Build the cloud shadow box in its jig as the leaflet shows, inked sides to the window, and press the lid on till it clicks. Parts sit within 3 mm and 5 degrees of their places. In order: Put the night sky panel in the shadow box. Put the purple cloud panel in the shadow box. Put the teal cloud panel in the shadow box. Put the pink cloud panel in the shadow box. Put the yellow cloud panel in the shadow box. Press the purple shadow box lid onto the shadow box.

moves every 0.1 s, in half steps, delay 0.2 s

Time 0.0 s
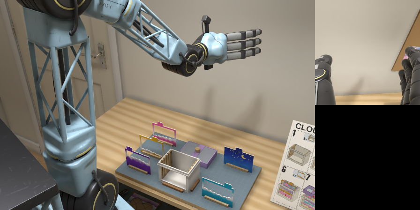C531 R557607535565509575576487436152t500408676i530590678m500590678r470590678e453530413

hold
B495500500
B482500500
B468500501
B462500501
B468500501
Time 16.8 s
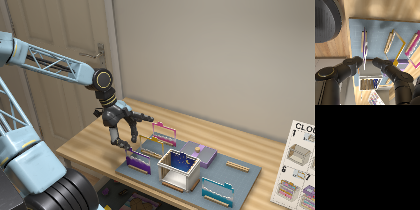C531 R464701521533594494548489587021t500477675i530625657m500521678r470625657e365575463

R498510500m500497500e492512507
R498520500t500504501m500494500e487522513
R498526500e484528517
R498524500m500494500e487524513
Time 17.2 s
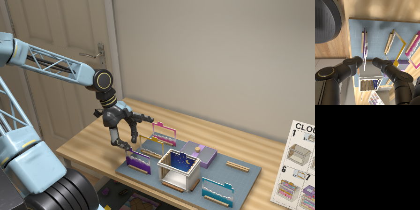C531 R464703521533594494548489587018t500477676i530625657m500519678r470625657e364578464

R500516500t500505500m500494500e494516511
R500508500t500506500m500494500e499508506
Rt500506500m500494500e502502502
Rt500506500m500495500
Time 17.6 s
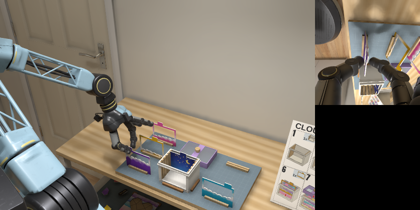C531 R464707521533594494548489587006t500482676i530625657m500512678r470625657e362581466

Rt500506500
Rt500504498m500494497
Rt500511494i500496503m500481490r500496503
Rt500519490i500493506m500469482r500493506
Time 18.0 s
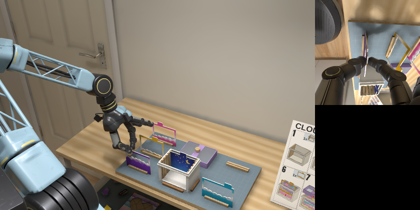C531 R464707521533594494548489587000t500487677i530625657m500509679r470625657e362581466

R500498498t500521489i500493506m500467480r500493506
R500484498i500492506r500492506
R500470500i500492506r500492506e510476484
R500476500i500492506r500492506
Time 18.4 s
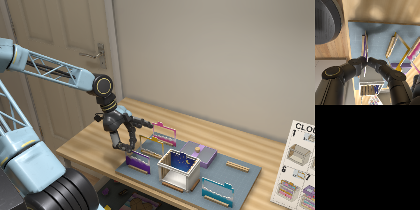C531 R464706521533594494548488587000t500488675i530617663m500507678r470617663e362581466

R502490500i500492505r500492505
Ri500492505r500492505
Ri500492505r500492505
Ri500492505r500492505
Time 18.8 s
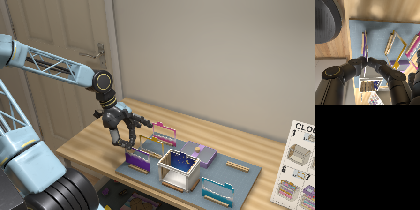C531 R464703521533594494548489587000t500488675i530607670m500507677r470607670e363578464

R500502500
Re505492507
Re506484511
Re505480515
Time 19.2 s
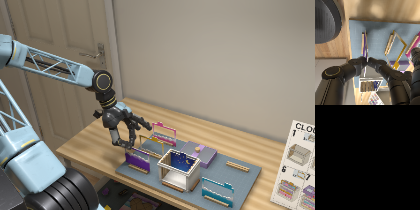C531 R464703521533594494548489587000t500488675i530600675m500507677r470600675e363578464

Re504480519
Re504476521
R500500498e505474524
Re507474524
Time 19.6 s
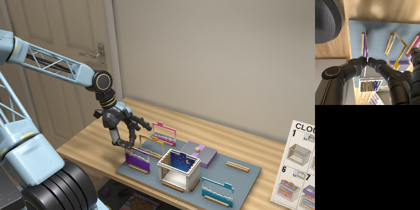C531 R464703521533594494548489587000t500488675i530599675m500507677r470599675e364573468

Re507474522
Re508476520
Re506480518
R500498498e505484513
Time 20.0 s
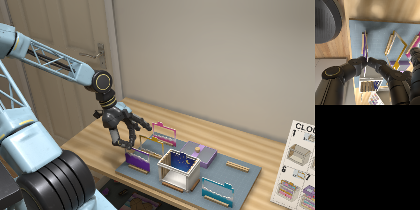C531 R464703521533594494548489587000t500488675i530599675m500507677r470599675e365568473

Re504488509
hold
R500498500
hold
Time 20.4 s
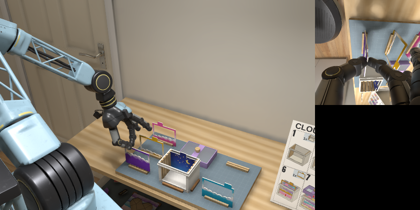C531 R464703521533594494548489587000t500488675i530599675m500507677r470599675e365566475

hold
hold
R500468500
R502434500
R507404497e473482455
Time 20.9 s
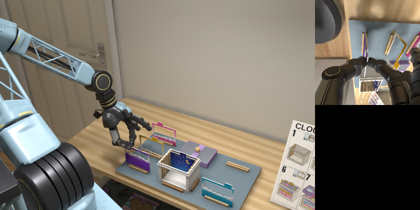C531 R464701521533594494548489587000t500488675i530599675m500507677r470599675e365565474

R516396493500500502500e479480456
R537400490500500502500e491484474
R565416482502500502500e513486497
R592444473502502502500e542478522
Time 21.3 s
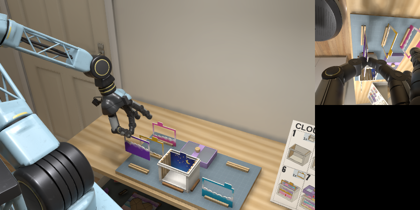C531 R466683520532595495548488587000t500488675i530599675m500507677r470599675e362560465

R605472470501502504500e574468537
R614490466501500504500e593464545
R612500465502500502500e597466544
R605504468502500502500e598470540
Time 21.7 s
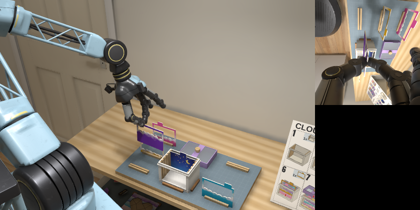C531 R484673515529596496549489587000t500488675i530599675m500507677r470599675e375554471

R594510471502500502500e592478537
R565522482
R531532490
R505526497
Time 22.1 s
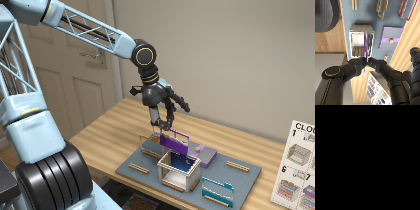C531 R505675508527596497549489587000t500488675i530599675m500507677r470599675e394549479

hold
R500500498502500500500
hold
R500500500
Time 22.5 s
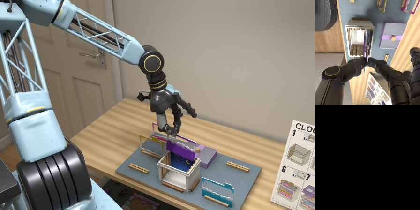C531 R507679508527596497549489587000t500488675i530599675m500507677r470599675e396550481

R500502502
R500508502498500498500
R502514502499500496500
R500516502
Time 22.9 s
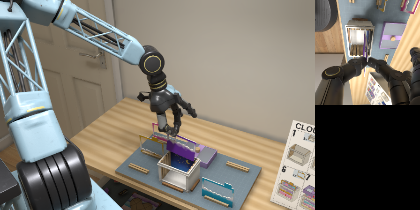C531 R507680508527596497549488586000t500488675i530599675m500507677r470599675e396550481

R500514500
R504512499
R505510497
R505510497
